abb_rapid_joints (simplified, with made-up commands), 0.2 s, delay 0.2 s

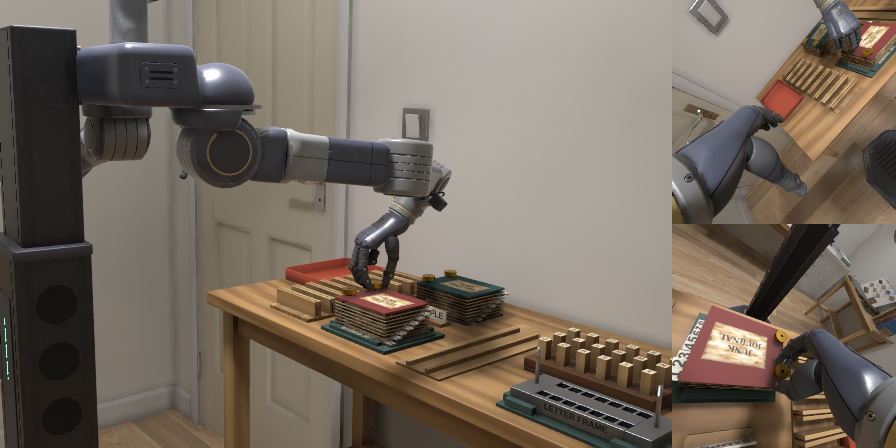R joints 9 83 -95 44 119 -104 -126, 492 -71 76, 0 0 -100, -95 30 0, 20, tips 15 30 125, 24 63 125, 6 65 126, -10 40 66, -21 39 59. L joints 88 79 -45 131 99 -103 27, 307 276 259, -12 0 -99, -96 24 12, 96, tips 15 12 123, 21 -106 124, 4 -106 125, -13 -107 122, -28 -104 102. Torso joints 567. Base. Camera -396 -1170 443, 57 80 -18, 81 -58 2
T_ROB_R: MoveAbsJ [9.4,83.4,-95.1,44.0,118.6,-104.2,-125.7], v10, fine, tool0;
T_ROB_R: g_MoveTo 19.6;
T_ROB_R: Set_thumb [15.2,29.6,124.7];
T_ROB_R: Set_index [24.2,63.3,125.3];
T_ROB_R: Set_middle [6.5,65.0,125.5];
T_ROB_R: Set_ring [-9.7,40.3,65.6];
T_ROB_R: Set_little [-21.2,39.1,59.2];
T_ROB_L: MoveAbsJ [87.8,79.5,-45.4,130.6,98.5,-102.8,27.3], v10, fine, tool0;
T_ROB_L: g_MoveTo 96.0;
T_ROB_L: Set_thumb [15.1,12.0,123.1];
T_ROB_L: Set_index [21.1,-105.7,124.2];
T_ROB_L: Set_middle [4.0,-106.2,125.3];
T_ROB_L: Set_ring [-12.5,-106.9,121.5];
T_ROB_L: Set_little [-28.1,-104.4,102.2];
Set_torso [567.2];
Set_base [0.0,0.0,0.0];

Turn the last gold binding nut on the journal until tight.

T_ROB_R: MoveAbsJ [16.9,82.7,-94.1,52.1,121.5,-94.4,-109.5], v200, fine, tool0;
T_ROB_R: g_MoveTo 3.9;
T_ROB_R: Set_thumb [16.2,39.6,121.7];
T_ROB_R: Set_index [23.2,57.2,124.3];
T_ROB_R: Set_middle [5.7,57.3,122.7];
T_ROB_R: Set_ring [-9.6,40.3,61.3];
T_ROB_R: Set_little [-20.1,39.1,54.9];
T_ROB_L: MoveAbsJ [87.7,79.6,-45.3,130.6,98.6,-102.8,27.4], v10, fine, tool0;
Set_base [-0.1,0.1,0.0];
